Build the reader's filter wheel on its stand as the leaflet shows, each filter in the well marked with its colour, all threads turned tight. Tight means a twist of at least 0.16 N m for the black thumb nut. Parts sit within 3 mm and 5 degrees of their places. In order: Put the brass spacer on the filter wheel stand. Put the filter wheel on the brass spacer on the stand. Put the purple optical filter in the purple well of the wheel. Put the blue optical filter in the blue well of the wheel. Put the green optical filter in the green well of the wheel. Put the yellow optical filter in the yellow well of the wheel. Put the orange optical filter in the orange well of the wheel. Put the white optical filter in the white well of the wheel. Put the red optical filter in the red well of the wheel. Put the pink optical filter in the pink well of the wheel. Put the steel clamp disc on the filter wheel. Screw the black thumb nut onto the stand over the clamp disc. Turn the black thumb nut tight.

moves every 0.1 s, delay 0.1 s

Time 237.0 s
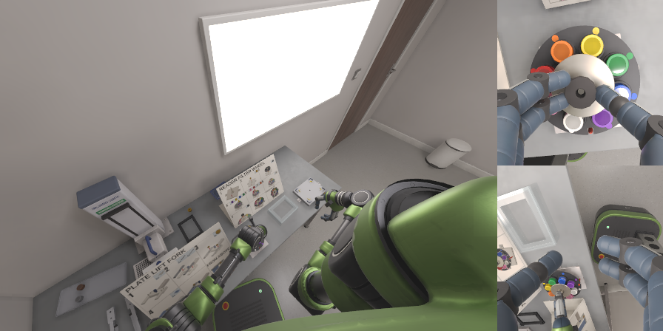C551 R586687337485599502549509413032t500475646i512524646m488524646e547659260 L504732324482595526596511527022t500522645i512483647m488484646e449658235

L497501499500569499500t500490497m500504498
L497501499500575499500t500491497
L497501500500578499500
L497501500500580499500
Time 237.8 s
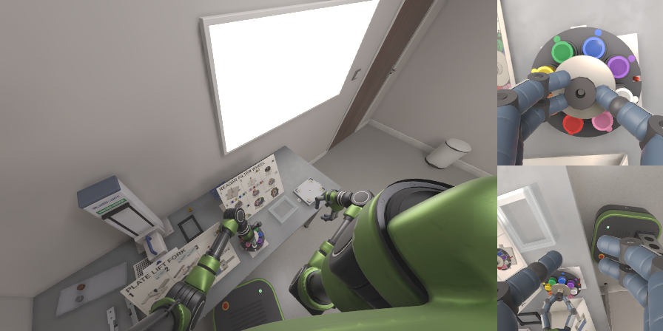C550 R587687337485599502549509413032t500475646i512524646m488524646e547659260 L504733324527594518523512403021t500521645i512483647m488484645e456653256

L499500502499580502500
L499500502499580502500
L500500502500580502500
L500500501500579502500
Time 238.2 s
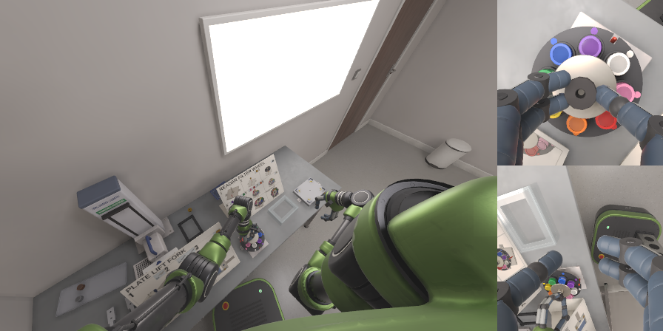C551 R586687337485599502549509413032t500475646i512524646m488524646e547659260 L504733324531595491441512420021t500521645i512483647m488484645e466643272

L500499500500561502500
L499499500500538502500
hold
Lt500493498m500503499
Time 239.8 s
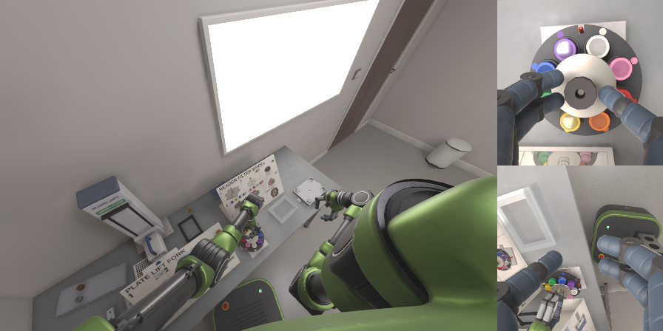C551 R586687337485599502549509413032t500475646i512524646m488524646e547659260 L504733324526596486425511435032t500525645i512476647m488477646e467642272

L499499495504425506500i500499499
L500499495502423507500
L501499495501423508500m500499501
L501499496499422508500
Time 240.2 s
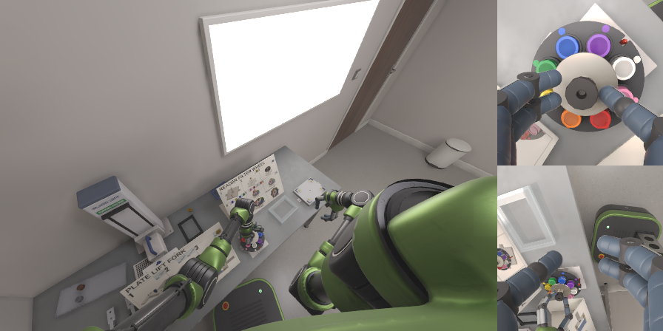C551 R586687337485599502549509413032t500475646i512524646m488524646e547659260 L504733324520597511497512401035t500527645i512475646m488475646e460650261

L502499497497423508500
L502499498495423507500
L502499498494423506500
L501499498493422504500
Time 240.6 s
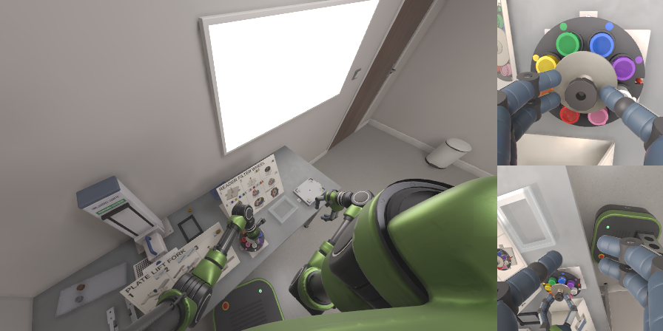C551 R586687337485599502549509413032t500475646i512524646m488524646e547659260 L504733324498599515571512430035t500527645i512475646m488475647e456654252

L501499499492422502500
L501500500492431501500
L501499500495453500500
hold
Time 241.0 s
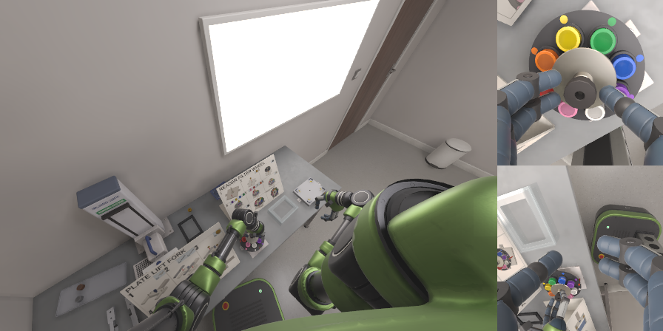C551 R586687337485599502549509413032t500475646i512524646m488524646e547659260 L505733324489599501599511498035t500527645i512475646m488475647e455655249

hold
hold
hold
L500499499500501499500t500498500i500502500m500503499
L500498499t500496500i500504500m500506499
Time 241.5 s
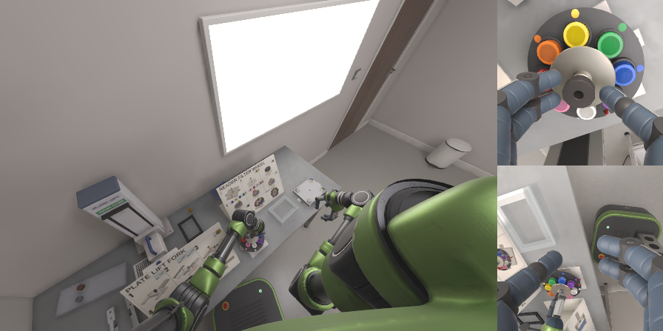C551 R586687337485599502549509413032t500475646i512524646m488524646e547659260 L505733324489599500599511505035t500527645i512475646m488475647e455655248

Li500504500
L500498499500502499500t500496500i500504500m500504500
L500499499500502500500t500496500i500504500m500504500
L500499499500502500500t500496500i500504500m500499500
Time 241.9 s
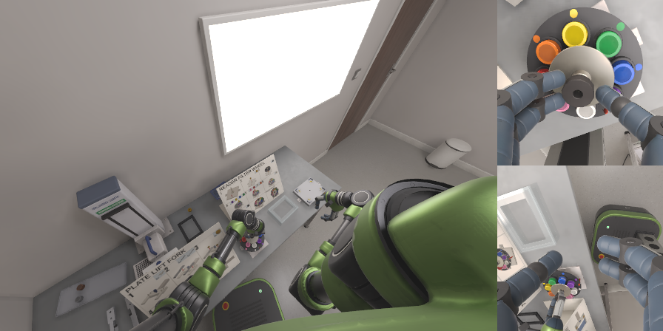C551 R586687337485599502549509413032t500475646i512524646m488524646e547659260 L505732324490599500599510504026t500522645i512479646m488479646e455655248

L500499500500502500500t500496500i500504500
L500499499500506500500t500501500i500501500m500501500
L499500499500525500500t500497499i500503499m500506499
L499500498500546500500t500495498i500505498m500508498
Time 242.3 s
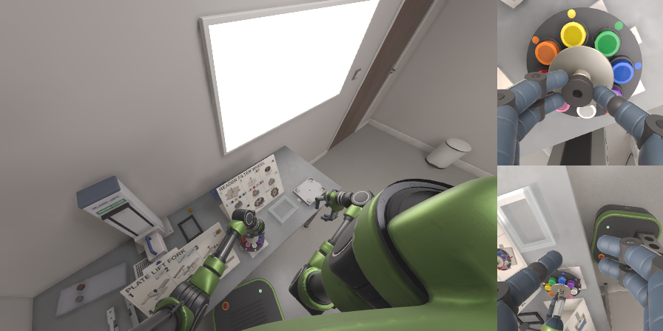C551 R586687337485599502549509413032t500475646i512524646m488524646e547659260 L505732324490599500599510500023t500520645i512481647m488479647e455655249

L499500498500564500500t500494498m500506498
L499499498500573500500t500493497i500505498
L498499498500576500500t500492497m500506498
L498499498500577500500t500491497
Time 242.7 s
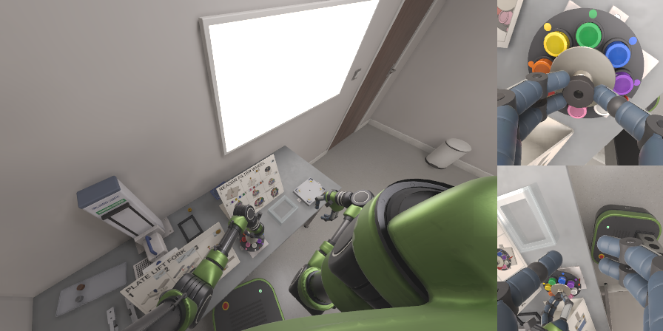C551 R586687337485599502549509413032t500475646i512524646m488524646e547659260 L505733324491599507578511439021t500520645i512482646m488481646e459652257

L498499498499577500500
L498499499499577500500
L498499499499577501500i500504499
L498499500499577501500
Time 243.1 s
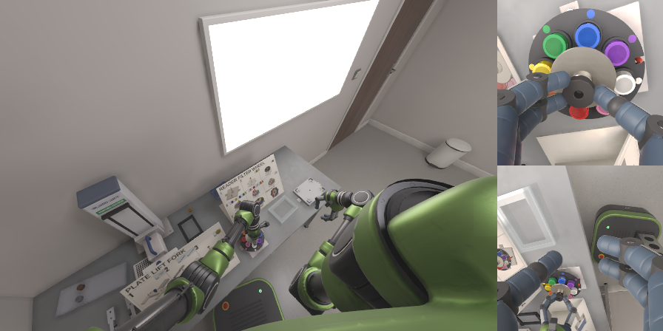C551 R586687337485599502549509413032t500475646i512524646m488524646e547659260 L504733324500599512507512401021t500520645i512483646m488481646e464648263

L498499500500577501500
L498499501500577501500
L498499501500577501500
L498499501501577501500
